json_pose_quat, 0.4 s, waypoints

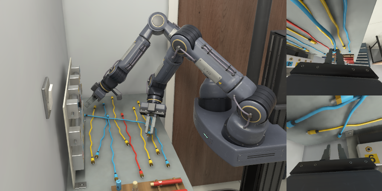R 666 -307 63, 69 -16 -71, 23 97 0, 23. L 408 -3 58, 29 65 -70, -92 40 0, 11. Base. Camera 617 1055 727, -15 -89 -42, -99 17 0
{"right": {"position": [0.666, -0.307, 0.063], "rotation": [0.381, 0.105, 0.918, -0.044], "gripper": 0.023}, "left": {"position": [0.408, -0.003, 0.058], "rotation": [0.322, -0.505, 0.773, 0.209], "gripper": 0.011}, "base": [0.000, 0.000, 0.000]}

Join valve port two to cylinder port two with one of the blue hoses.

{"right": {"position": [0.683, -0.300, 0.053]}, "left": {"position": [0.398, -0.010, 0.059], "rotation": [0.328, -0.480, 0.788, 0.199], "gripper": 0.000}, "base": [0.001, 0.000, 0.001]}
